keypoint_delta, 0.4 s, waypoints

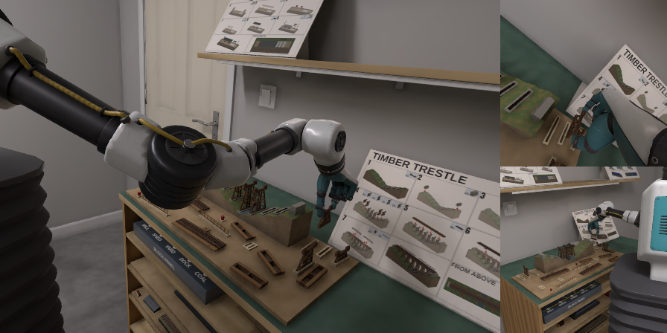R 227 320 676, 0 100 0, 69 0 72, 33, tips 15 14 124, 15 79 125, 6 44 63, -10 42 56, -22 42 51. Base. Camera 462, 3 32 95, 100 -9 0

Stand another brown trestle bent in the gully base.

R437460557508500512487500489t501516498i501485498m500500500r500500500l500500500 B500500500
